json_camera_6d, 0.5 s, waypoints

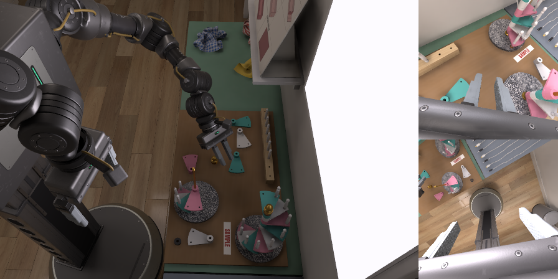R -205 93 624, 1 57 82, -29 79 -54, 110. L 59 67 1166, 42 85 31, -78 51 -36, 24. Base. Camera 1140, -1 -57 -82
{"right": {"position": [-0.205, 0.093, 0.624], "rotation": [0.956, 0.238, -0.172, -0.294, 0.788, -0.542], "gripper": 0.110}, "left": {"position": [0.059, 0.067, 1.166], "rotation": [0.461, 0.091, -0.883, -0.782, 0.511, -0.355], "gripper": 0.024}, "base": [0.000, 0.000, 0.000]}

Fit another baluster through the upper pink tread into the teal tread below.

{"right": {"position": [-0.206, 0.093, 0.624], "rotation": [0.956, 0.238, -0.172, -0.294, 0.787, -0.542], "gripper": 0.110}, "left": {"position": [0.173, 0.025, 1.220], "rotation": [0.705, -0.200, -0.680, -0.302, 0.784, -0.543], "gripper": 0.024}, "base": [0.000, 0.000, 0.000]}
